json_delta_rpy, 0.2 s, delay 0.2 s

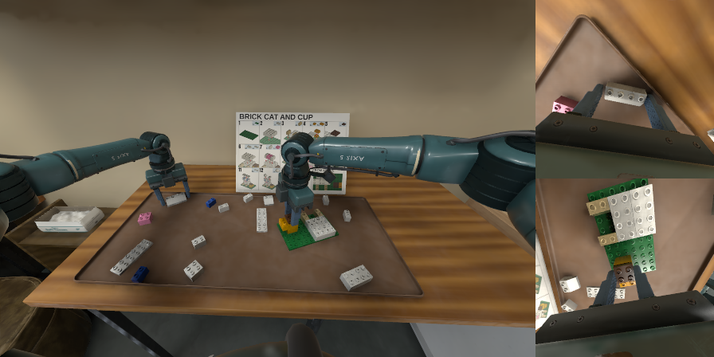R 478 2 65, 1 0 -100, -88 -47 -1, 31. L 545 415 21, -1 0 -100, 64 -77 -1, 73. Base. Camera 116 14 442, 81 13 -57, 16 -99 0

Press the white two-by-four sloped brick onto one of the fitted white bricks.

{"right": {"position": {"x": 0.1, "y": 0.1, "z": -3.0}, "grip": 0.01}, "left": {"position": {"x": 0.2, "y": 0.0, "z": -0.4}, "grip": 0.48}}
